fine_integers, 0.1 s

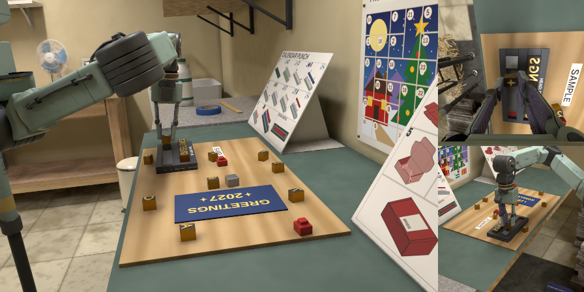R 559 177 934, -12 0 -99, 99 -1 -12, 25. Camera 584 -831 1177, 12 95 -28, 99 -14 -7
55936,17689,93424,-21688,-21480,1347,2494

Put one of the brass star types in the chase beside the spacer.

55967,18105,92324,-21694,-21482,1284,2122
